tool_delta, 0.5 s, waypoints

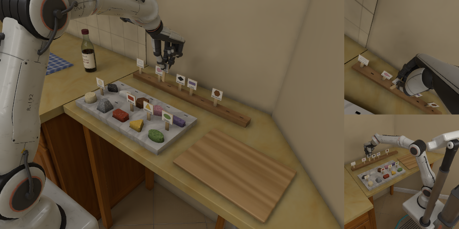R -12 467 1009, 3 100 5, 62 -6 78, 0, tips 21 56 176, 33 78 178, 8 76 178, -14 58 85, -30 57 77. Base. Camera 604, 2 58 81, 100 -4 0

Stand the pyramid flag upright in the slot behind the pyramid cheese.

R532389486499499500500t501510497i499496499m500496498r500501495l500502496 B500500500
